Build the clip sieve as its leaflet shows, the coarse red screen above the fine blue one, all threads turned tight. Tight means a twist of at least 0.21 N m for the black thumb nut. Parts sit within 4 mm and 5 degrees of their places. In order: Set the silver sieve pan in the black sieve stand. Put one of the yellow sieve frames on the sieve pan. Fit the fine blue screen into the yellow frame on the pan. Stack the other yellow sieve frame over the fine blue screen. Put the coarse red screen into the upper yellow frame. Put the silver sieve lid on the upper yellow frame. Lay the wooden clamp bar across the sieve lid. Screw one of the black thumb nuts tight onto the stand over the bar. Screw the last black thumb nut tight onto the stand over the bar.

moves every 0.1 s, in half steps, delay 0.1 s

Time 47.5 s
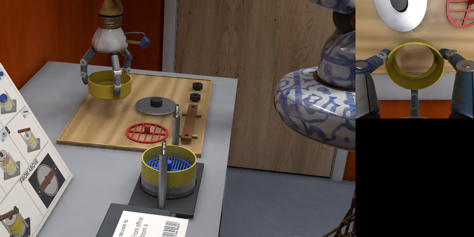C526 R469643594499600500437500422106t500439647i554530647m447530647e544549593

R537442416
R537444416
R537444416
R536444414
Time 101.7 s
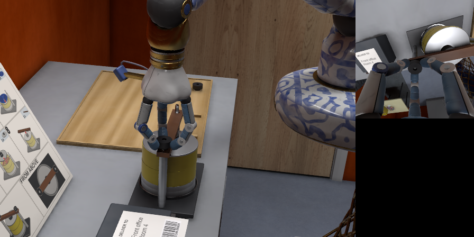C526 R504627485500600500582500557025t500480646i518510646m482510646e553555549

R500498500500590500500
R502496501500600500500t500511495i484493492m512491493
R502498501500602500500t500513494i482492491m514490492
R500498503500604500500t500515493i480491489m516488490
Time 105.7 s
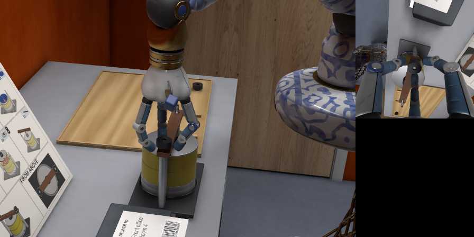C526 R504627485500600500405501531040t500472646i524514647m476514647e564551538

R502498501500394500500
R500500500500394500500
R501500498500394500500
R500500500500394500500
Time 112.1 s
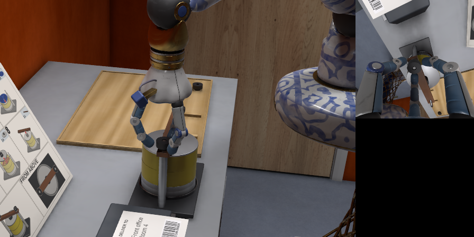C526 R504627485500600500440500580038t500472646i523513646m476513646e566551536

R500500500500392500500
R500498500500394500500
R500500500500394500500
R501500498500394500500
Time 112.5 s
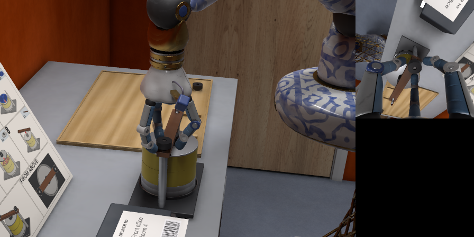C526 R504627485500600500401500511041t500471646i524514647m475514646e563551539

R500498500500394500500
R500498500500394500500
R500500500500394500500
R500500500500394500500
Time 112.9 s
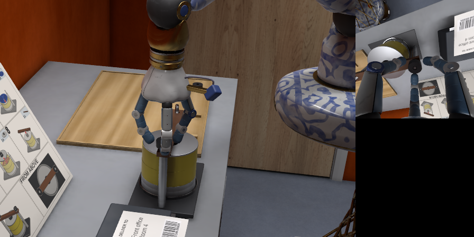C526 R504627485500600500424500435041t500471646i524514647m475514646e561551541

R500500500500392500500
R502500501500394500500
R502498501500394500500
R500498500500392500500
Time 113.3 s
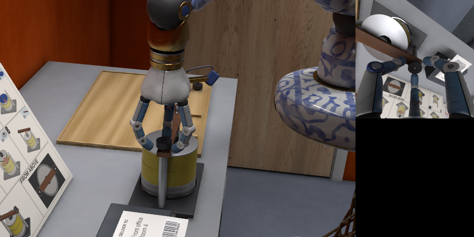C526 R504627485500600500494500400041t500471646i524514647m475514646e559552544

R500500500500394500500
R500500500500394500500
R500498500500394503500
R500498500499392502500
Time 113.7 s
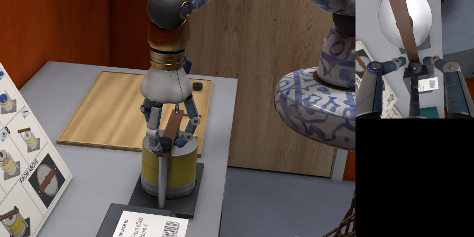C526 R504627485500600501569500427041t500471646i524514647m475514646e556553546

R502498501500392500500
R500500500500394500500t500502500i498499500m502499500
R500500500502394501500t500504500i496498500m504498500
R500500500500396503500
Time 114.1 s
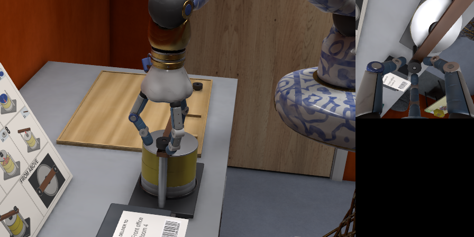C526 R504627485500600500600500500040t500472646i524514647m475514646e554553548

R500500500500416500500t500504500i496497500m504498500
R500500500500440500500t500504500i496497500m504498500
R500500500500468500500t500504500i496498500m504498500
Rt500499500i499500500m501500500
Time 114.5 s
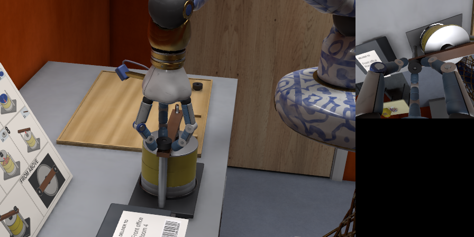C526 R504627485499600500580500560030t500477646i520511647m480511647e553555550

Rt500503499i494497497m505497498
Rt500508496i488493493m512494494
R502498501500504500500t500510496i486492493m514492493
R500498500500518500500t500507497i489493495m510494495
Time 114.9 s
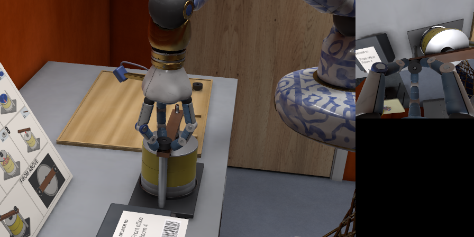C526 R504627485499600500577500563025t500479646i518511646m482510646e552555550

R500498500498536499500t500508497i487493494m512493494
R500498500498564499500t500509496i486493493m513493493
R500498500500590500500
R500498500500602500500i485492492m514492492
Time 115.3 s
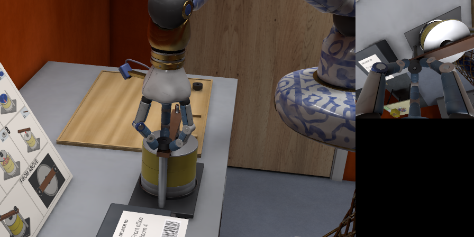C526 R504627485500600500592500539024t500480645i518510646m483510646e553554549

R500498500500604500500t500511495i483491491m515491491
R500498500500602500500t500513494i480490489m517489490
R500498500498602499500i479490488m518489489
R502498501498604499500
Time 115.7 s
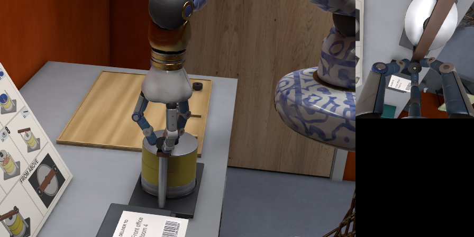C526 R504627485499600500593501463024t500480645i518510646m483510645e555553547

R502498501501604498500t500514494
R500498500501604498500
R500498500500604500500
R500498503500602500500
